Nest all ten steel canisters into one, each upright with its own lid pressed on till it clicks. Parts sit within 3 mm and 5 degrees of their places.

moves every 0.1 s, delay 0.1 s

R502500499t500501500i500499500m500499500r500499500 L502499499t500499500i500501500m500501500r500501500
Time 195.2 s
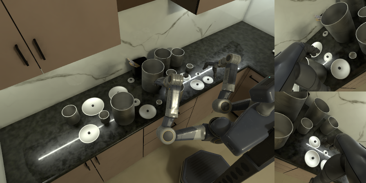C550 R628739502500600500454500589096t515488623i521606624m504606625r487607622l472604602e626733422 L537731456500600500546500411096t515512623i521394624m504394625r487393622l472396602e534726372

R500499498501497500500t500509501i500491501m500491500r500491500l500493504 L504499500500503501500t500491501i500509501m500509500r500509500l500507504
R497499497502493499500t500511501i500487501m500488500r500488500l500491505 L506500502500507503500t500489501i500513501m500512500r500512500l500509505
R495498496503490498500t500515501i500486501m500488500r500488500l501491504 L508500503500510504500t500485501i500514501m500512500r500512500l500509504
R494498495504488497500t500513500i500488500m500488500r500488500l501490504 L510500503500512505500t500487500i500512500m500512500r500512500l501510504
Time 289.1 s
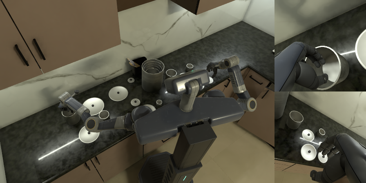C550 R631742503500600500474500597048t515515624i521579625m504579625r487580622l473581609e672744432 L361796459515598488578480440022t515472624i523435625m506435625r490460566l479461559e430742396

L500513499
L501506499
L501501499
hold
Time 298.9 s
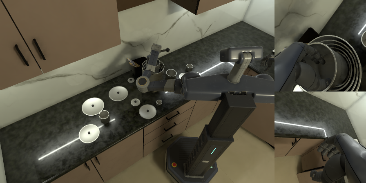C550 R738742519500600500506500600048t515515624i521579625m504579625r487580622l473581609e754744439 L529763551504598481521480404042t518484626i523435625m504420630r490460566l479461559e504728465

L500521499e501512497
L500528499e502515497
L500533499e503518497
L500535499e503519495
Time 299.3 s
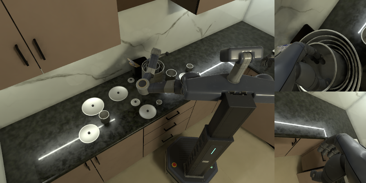C550 R738742519500600500506500600048t515515624i521579625m504579625r487580622l473581609e754744439 L529773551504598481521480404042t518484626i523435625m504420630r490460566l479461559e505734463

L500536499501500499500e504519495
L500535499e505519497
L500529499e505516499
L501523499e504512499
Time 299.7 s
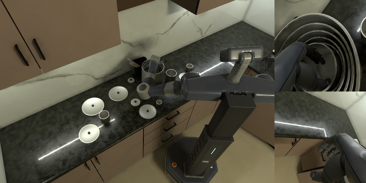C550 R738742519500600500506500600048t515515624i521579625m504579625r487580622l473581609e754744439 L529789551505598481521480404042t518484626i523435625m504420630r490460566l479461559e507742461

L501516499
L500510498
L500505498
L500501499
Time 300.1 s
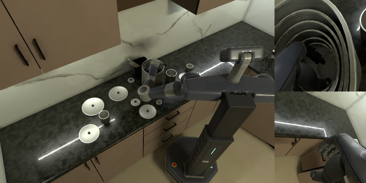C550 R738742519500600500506500600048t515515624i521579625m504579625r487580622l473581609e754744439 L529798551505598481521481404042t518484626i523435625m504420630r490460566l479461559e508747460

hold
hold
L500499500t497507499i500496500m502511495
Lt497499499
L500499500t498497499
